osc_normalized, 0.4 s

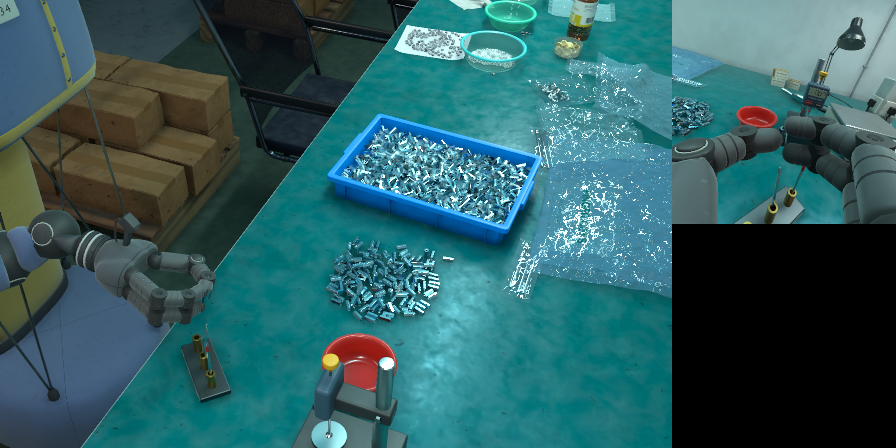R 707 -351 158, 99 1 -16, 5 -98 19, 0, tips 0 -13 158, 15 9 160, -15 9 160. Camera 1170 -1036 978, -27 72 -64, 93 37 2

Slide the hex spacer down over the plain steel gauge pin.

[0.030, -0.036, -0.067, 0.050, -0.044, -0.057, 1.00, 0.000, 0.000, 0.000, 0.000, 0.000, 0.000, 0.000, 0.000, 0.000]
